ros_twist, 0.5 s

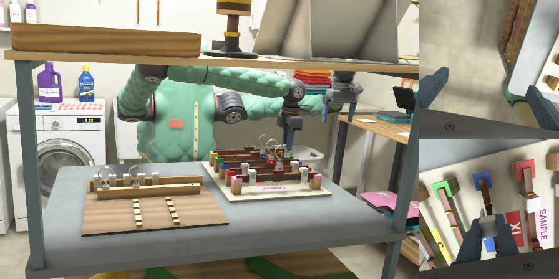R 611 300 126, 0 0 -100, 100 1 0, 20. L 516 565 208, 0 0 -100, 0 -100 0, 110. Base. Camera 1830 -344 500, -93 26 -26, 26 97 5

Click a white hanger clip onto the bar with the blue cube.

right_twist: {linear: {x: 0.000, y: 0.000, z: -0.028}, angular: {x: 0.00, y: 0.00, z: 0.00}}
right_gripper: {position: 0.001}
left_twist: {linear: {x: 0.000, y: 0.000, z: 0.000}, angular: {x: 0.00, y: 0.00, z: 0.00}}
left_gripper: {position: 0.110}
cmd_vel: {linear: {x: 0.000, y: 0.000}, angular: {z: 0.000}}
